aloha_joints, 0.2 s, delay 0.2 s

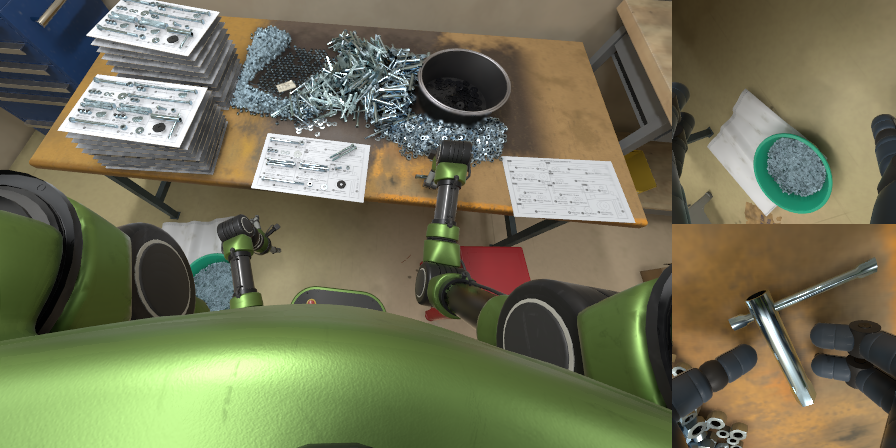R joints 5 11 93 -9 -65 -167, 598 -276 757, 0 0 -100, -96 29 0, 34, tips 0 -26 129, 12 25 130, -12 25 130. L joints 24 -22 107 16 -94 14, 358 299 640, 48 14 -87, -62 -65 -45, 126, tips 0 75 145, 12 -74 147, -12 -74 147. Torso joints 553. Camera 88 6 1533, 36 4 -93, 11 -99 0
[0.414, -0.382, 1.866, 0.276, -1.639, 0.247, 1.00, 0.000, 0.075, 0.145, 0.012, -0.074, 0.147, -0.012, -0.074, 0.147, 0.079, 0.192, 1.626, -0.150, -1.133, -2.913, 0.27, 0.000, -0.026, 0.129, 0.012, 0.025, 0.130, -0.012, 0.025, 0.130, 0.553]

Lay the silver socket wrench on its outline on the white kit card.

[0.415, -0.382, 1.866, 0.276, -1.639, 0.247, 1.00, 0.000, 0.075, 0.145, 0.012, -0.074, 0.147, -0.012, -0.074, 0.147, 0.079, 0.188, 1.615, -0.151, -1.117, -2.910, 0.27, 0.000, -0.027, 0.129, 0.012, 0.025, 0.130, -0.012, 0.025, 0.130, 0.553]
